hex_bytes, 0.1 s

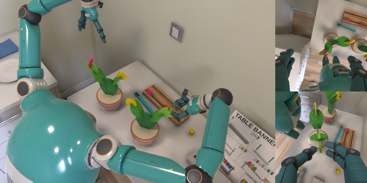R 196 818 582, -55 77 31, 43 -6 90, 21, tips 0 -19 146, 12 19 146, -12 19 147. L -188 677 916, 0 100 0, 78 0 -63, 126, tips 0 75 145, 12 -74 147, -12 -74 147. Base. Camera 1137, 3 77 64, 100 -4 0

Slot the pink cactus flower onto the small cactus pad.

7FF8EE7A3800800800D55800800800800800800800800800800800800800800800000800800800800800800800800800800800800
